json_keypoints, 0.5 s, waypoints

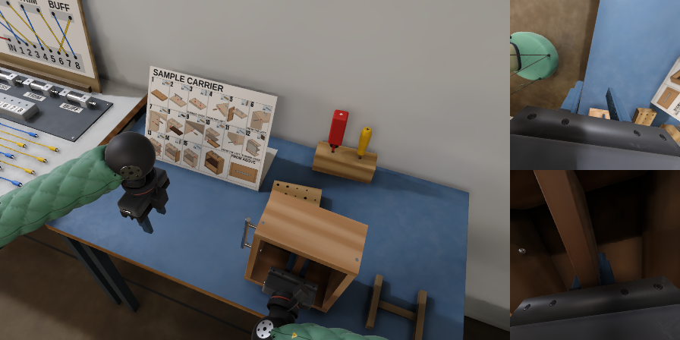R 787 -77 141, 100 2 0, 2 -99 -12, 16. L 693 249 230, 0 0 -100, 100 0 0, 44. Base. Camera 359 -128 931, 60 24 -76, 37 -93 0
{"right": {"points": [667.2, -79.1, 141.2, 786.8, -58.9, 142.8, 787.5, -94.5, 138.6]}, "left": {"points": [693.4, 248.6, 350.2, 725.3, 248.9, 230.1, 661.5, 249.1, 230.2]}, "base": [0.0, 0.0, 0.000]}

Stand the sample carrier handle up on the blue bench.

{"right": {"points": [667.0, -78.9, 171.5, 786.8, -68.1, 177.5, 787.2, -85.1, 166.9]}, "left": {"points": [692.4, 248.4, 350.4, 724.3, 248.7, 230.4, 660.4, 249.0, 230.4]}, "base": [0.0, -0.1, 0.000]}
